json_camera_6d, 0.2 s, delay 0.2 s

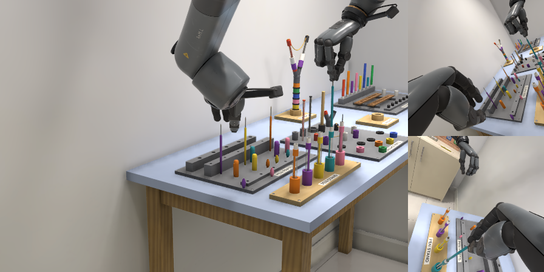R 314 -150 1369, -3 97 24, -92 6 -37, 0, tips 16 40 124, 24 52 125, 6 44 72, -13 40 64. L 59 -32 1129, 11 68 72, 9 72 -69, 14, tips 17 -32 124, 25 -62 124, 6 -62 125, -14 -63 121. Camera 491, -1 -96 -28
{"right": {"position": [0.314, -0.150, 1.369], "rotation": [0.379, 0.228, -0.897, -0.925, 0.065, -0.374], "gripper": 0.000, "thumb": [0.016, 0.040, 0.124], "index": [0.024, 0.052, 0.125], "middle": [0.006, 0.044, 0.072], "ring": [-0.013, 0.040, 0.064]}, "left": {"position": [0.059, -0.032, 1.129], "rotation": [0.990, -0.137, -0.017, 0.087, 0.716, -0.692], "gripper": 0.014, "thumb": [0.017, -0.032, 0.124], "index": [0.025, -0.062, 0.124], "middle": [0.006, -0.062, 0.125], "ring": [-0.014, -0.063, 0.121]}}

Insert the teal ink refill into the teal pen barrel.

{"right": {"position": [0.314, -0.142, 1.371], "rotation": [0.379, 0.228, -0.897, -0.925, 0.065, -0.374], "gripper": 0.000, "thumb": [0.017, 0.043, 0.123], "index": [0.024, 0.047, 0.124], "middle": [0.006, 0.044, 0.072], "ring": [-0.013, 0.040, 0.064]}, "left": {"position": [0.059, -0.032, 1.129], "rotation": [0.990, -0.137, -0.017, 0.087, 0.716, -0.692], "gripper": 0.014, "thumb": [0.017, -0.031, 0.123], "index": [0.025, -0.062, 0.125], "middle": [0.006, -0.063, 0.125], "ring": [-0.014, -0.062, 0.121]}}
